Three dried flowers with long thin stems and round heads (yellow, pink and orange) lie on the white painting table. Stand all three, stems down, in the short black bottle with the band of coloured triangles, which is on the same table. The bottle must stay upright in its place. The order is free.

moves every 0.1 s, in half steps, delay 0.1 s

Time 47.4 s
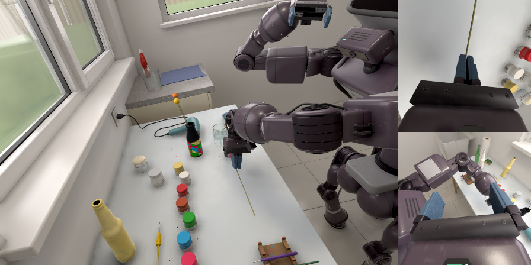C531 R584536451468529410406482528094e545578532 L512646420483591462404476486002e556578365

L484398522531486517500e517456469
L481402525534486518500e516464471
L478402529534486518500e515466476
L478402533532484519500e512468485
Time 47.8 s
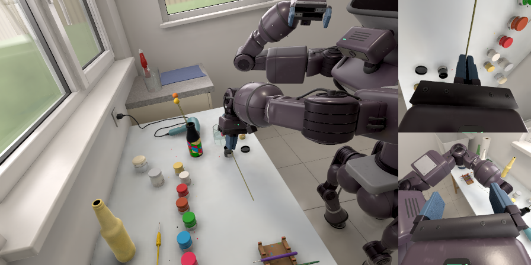C531 R584536452468529410406483528094e545578532 L508625425475595480409470471002e560568359

L474404534532484519500e511470490
L472406537534486518500e509474495
L472406537534486518500e508476499
L471408538534484518500e506478504
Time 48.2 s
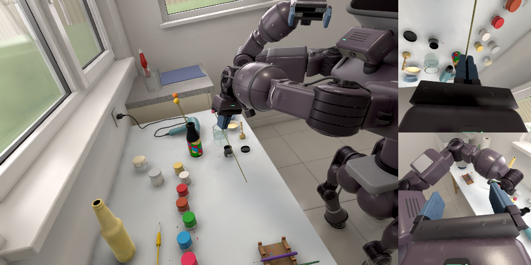C531 R584536451468529410406482528094e544578532 L503606432464593498417467455002e562562357

L467412541532484519500e504482507
L466414541532486521500e502482512
L464418544534486520500e501484515
L466418543534486520500e500486517
